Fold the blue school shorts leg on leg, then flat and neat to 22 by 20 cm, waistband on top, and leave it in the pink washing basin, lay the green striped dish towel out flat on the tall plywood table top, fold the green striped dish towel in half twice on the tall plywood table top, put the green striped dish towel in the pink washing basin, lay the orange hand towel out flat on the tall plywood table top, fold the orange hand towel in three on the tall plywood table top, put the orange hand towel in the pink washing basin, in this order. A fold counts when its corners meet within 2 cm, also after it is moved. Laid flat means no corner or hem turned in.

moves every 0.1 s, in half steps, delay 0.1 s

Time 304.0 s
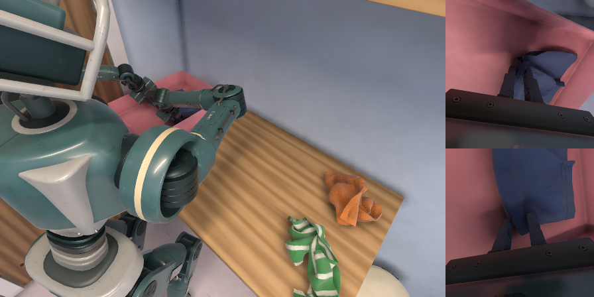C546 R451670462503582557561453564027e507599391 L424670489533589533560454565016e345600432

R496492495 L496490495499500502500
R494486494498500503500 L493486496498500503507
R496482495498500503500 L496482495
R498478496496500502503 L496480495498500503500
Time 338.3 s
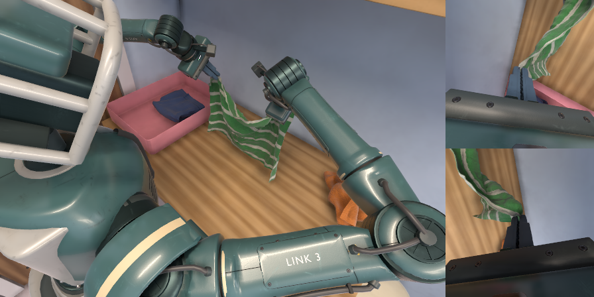C546 R550598383532575558550435556002e557571281 L500598429555575537450566444002e399569431

R546502537508500495500 L539502551506502494500
R546502537507502497500e500504516 L540502550506504494500
R547502538507502497500e499502518 L538504549506504494500
R546500537508502495500 L538504549506504494500
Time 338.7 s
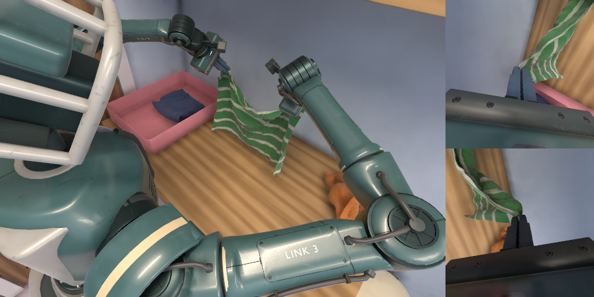C546 R560599391535571561549431553002e557572285 L508599439559571539451569448002e403571431

R546504537508502495500 L540504550504502493500
R546502537505502496500 L540502550504502493500
R540502534505502496500 L534504544505502496500
R535500528 L528502538505502496500
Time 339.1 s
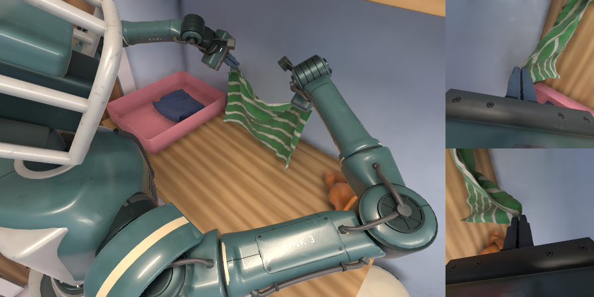C546 R570599398538568563548427549002e556574290 L517599450562568540453573450002e408573432

R525502520504500498500 L521502527
R517500515 L514500520501502498500
R508500507503500499500 L508500510
L503500502501500498500
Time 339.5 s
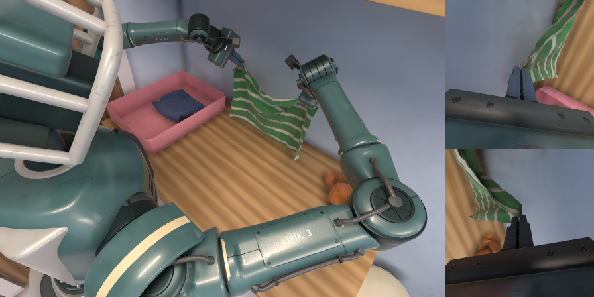C546 R574600402538566564547426548002e556575292 L520600454563566540453574452002e411574432

hold
hold
hold
hold
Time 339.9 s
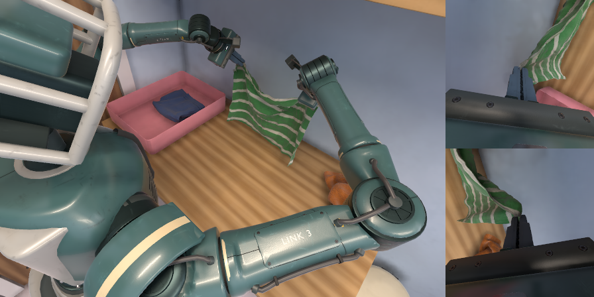C546 R574600401538566565547426548002e556575292 L520600454564566540453574452002e411574432

hold
hold
hold
hold
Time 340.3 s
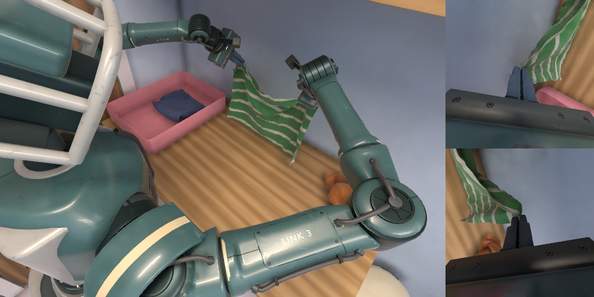C546 R574600401538566565547426548002e556575292 L520600454564566540453574452002e411574432

hold
hold
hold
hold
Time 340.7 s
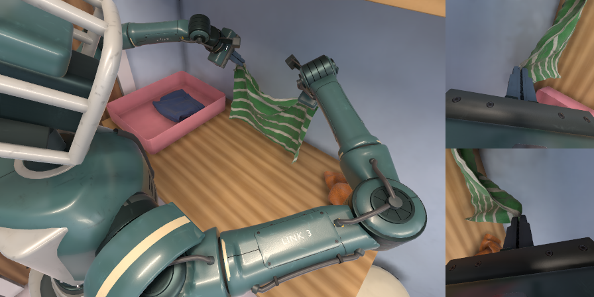C546 R574600401539566565547426548002e556575292 L520600454564566540453574452002e411574432

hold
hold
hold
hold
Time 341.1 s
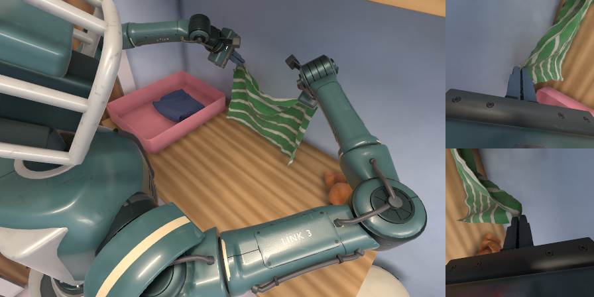C546 R574600401539566565547426548002e556575292 L520600454564566540453574452002e411574432

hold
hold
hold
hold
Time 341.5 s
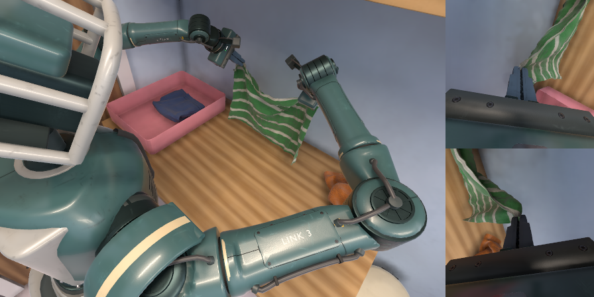C546 R574600401539566565547426548002e556575292 L520600454564566540453574452002e411574432

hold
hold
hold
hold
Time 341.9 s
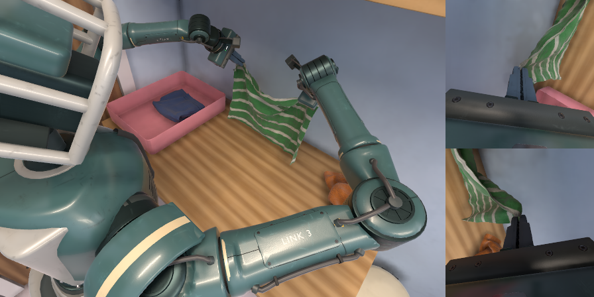C546 R574600401538566565547426548002e556575292 L520600454564566540453574452002e411574432

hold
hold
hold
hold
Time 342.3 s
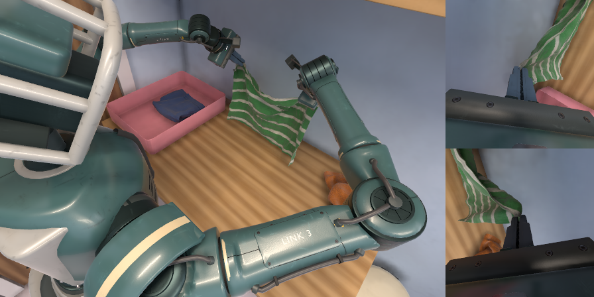C546 R574600401538566565547426548002e556575292 L520600454564566540453574452002e411574432

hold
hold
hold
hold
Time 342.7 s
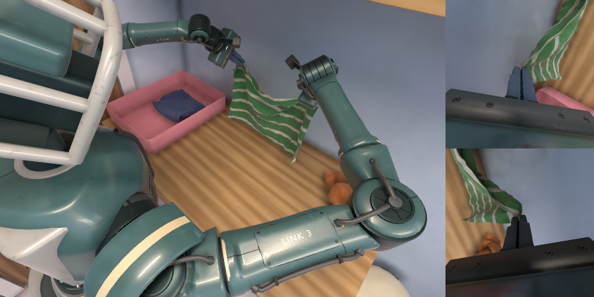C546 R574600401538566565547426548002e556575292 L520600454564566540453574452002e411574432

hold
R503500499 L499498502
R504498498 L496498502
R505498496 L495500504
R506500494 L494500506
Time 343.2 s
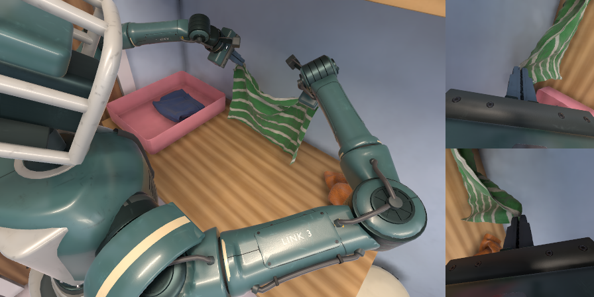C546 R574600401538566565547426548002e556575291 L520600454564566540453574452002e410574432

R506500494 L494500506
R506500494 L494500506
R505500496 L495500504
R505500496 L495500504
